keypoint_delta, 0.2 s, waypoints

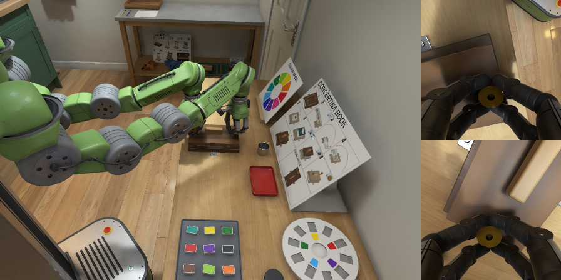R 120 681 794, 0 100 1, -49 -1 87, 0, tips 19 -10 145, 18 5 146, -18 7 146, -18 -8 145. L -52 682 796, 0 100 0, -95 0 30, 1, tips 19 9 146, 18 -9 147, -18 -7 146, -18 7 147. Base. Camera 1539, 2 68 73, 100 -3 0

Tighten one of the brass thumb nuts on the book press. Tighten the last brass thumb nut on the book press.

R499499497491501497510501502t500504498i500489495m500487494r500511495 L500500498507500508489500496t500493497i500515493m500512495r500486494 B500500500
